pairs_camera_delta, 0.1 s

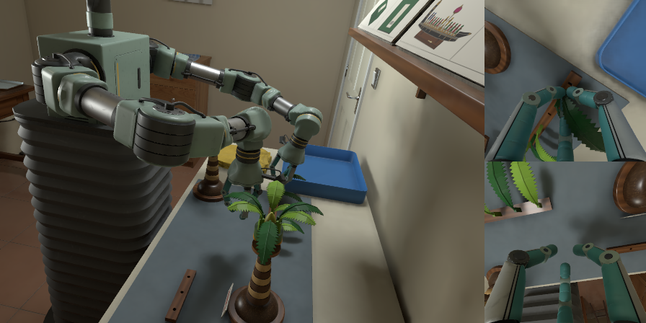R -2 128 910, -10 90 42, -77 20 -61, 29, tips 0 -23 146, 20 11 147, -20 11 146. L 129 66 1208, -36 82 45, 61 -16 78, 4, tips 0 11 145, 7 -4 145, -9 -4 145. Base. Camera 648, 10 -90 -43

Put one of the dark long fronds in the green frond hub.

R: position x=+0 y=+0 z=+0 grip=-1 thumb thumb_x=+0 thumb_y=+0 thumb_z=+0 index index_x=+0 index_y=+0 index_z=+0 middle middle_x=+0 middle_y=+1 middle_z=+0 | L: position x=+0 y=-3 z=-1 rotation rx=+0.0 ry=-0.1 rz=+0.0 grip=-3 thumb thumb_x=+0 thumb_y=-2 thumb_z=+0 index index_x=-2 index_y=+1 index_z=-1 middle middle_x=+2 middle_y=+1 middle_z=-1 | base forward=+0 left=+0 turn_left=+0.0
